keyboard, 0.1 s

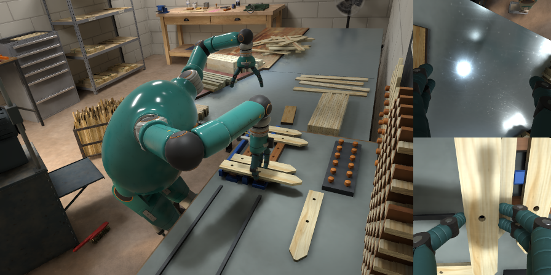R 120 615 811, 0 100 0, 46 0 89, 41, tips 0 -30 145, 12 29 147, -12 29 147. L 154 547 1446, 0 100 0, -99 0 14, 126, tips 0 75 145, 12 -74 147, -12 -74 147. Base. Camera 691, -5 50 86, 100 9 0

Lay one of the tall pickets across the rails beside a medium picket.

R> d12 w21 x15
